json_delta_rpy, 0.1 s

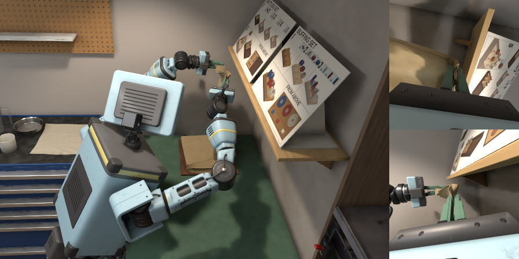R 636 128 531, 65 73 21, 74 -67 1, 5. L 694 275 546, 94 -31 -15, 13 -8 99, 8. Base. Camera -190 -1099 1241, 40 73 -56, 89 -45 4

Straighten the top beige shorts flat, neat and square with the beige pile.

{"right": {"position": {"x": 4.7, "y": 6.0, "z": 0.2}, "rotation": {"roll": 0.3, "pitch": 0.2, "yaw": -0.4}, "grip": 0.00}, "left": {"position": {"x": 4.7, "y": 5.7, "z": 0.1}, "rotation": {"roll": 0.6, "pitch": 1.5, "yaw": 0.3}, "grip": 0.04}}
